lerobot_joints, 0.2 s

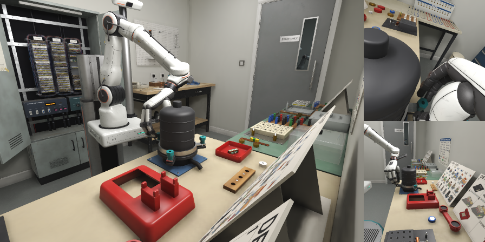R joints -27 5 122 -64 87 127, 491 39 87, 24 -6 -97, -22 -98 1, 31, tips 21 41 177, 34 92 178, 9 93 178, -14 57 94, -30 55 85. Torso joints 465. Base. Camera 1123 -361 361, -74 61 -29, 63 77 1
{"j1.pos": -26.6, "j2.pos": 5.3, "j3.pos": 122.2, "j4.pos": -64.0, "j5.pos": 87.1, "j6.pos": 126.9, "grip.pos": 22, "thumb_x.pos": 20.7, "thumb_y.pos": 40.6, "thumb_z.pos": 177.0, "index_x.pos": 33.8, "index_y.pos": 92.4, "index_z.pos": 178.1, "middle_x.pos": 9.4, "middle_y.pos": 92.7, "middle_z.pos": 178.0, "ring_x.pos": -13.7, "ring_y.pos": 56.8, "ring_z.pos": 93.9, "little_x.pos": -30.2, "little_y.pos": 55.3, "little_z.pos": 84.5, "t1.pos": 464.7, "forward.pos": 0.0, "left.pos": 0.0, "turn_left.pos": 0.0}

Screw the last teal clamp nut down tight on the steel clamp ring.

{"j1.pos": -25.5, "j2.pos": -4.0, "j3.pos": 132.6, "j4.pos": -66.4, "j5.pos": 70.7, "j6.pos": 119.4, "grip.pos": 20, "thumb_x.pos": 21.7, "thumb_y.pos": 44.6, "thumb_z.pos": 177.0, "index_x.pos": 33.8, "index_y.pos": 89.4, "index_z.pos": 178.0, "middle_x.pos": 9.4, "middle_y.pos": 89.7, "middle_z.pos": 178.0, "ring_x.pos": -13.7, "ring_y.pos": 56.9, "ring_z.pos": 94.1, "little_x.pos": -29.5, "little_y.pos": 55.7, "little_z.pos": 83.9, "t1.pos": 464.7, "forward.pos": 0.0, "left.pos": 0.0, "turn_left.pos": 0.0}
